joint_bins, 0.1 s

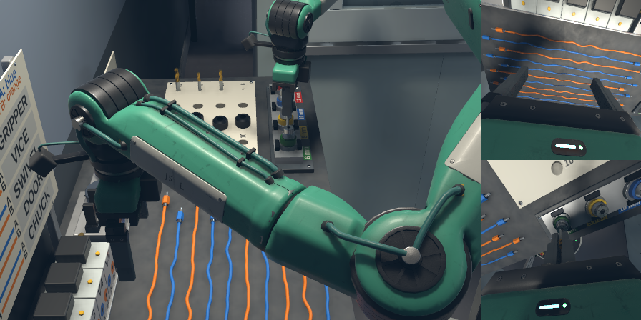R joints 23 53 -59 123 46 -88 75, 381 -245 992, 0 0 -100, -25 -97 0, 5. L joints 49 41 -49 92 61 -101 37, 619 296 1117, 0 0 -100, 0 -100 0, 110. Torso joints 901. Base. Camera 456 890 1676, 2 -81 -59, -100 -1 -2

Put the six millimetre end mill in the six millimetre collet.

127 128 127 127 127 129 128 0 128 128 128 128 128 128 128 255 128 128 128 128
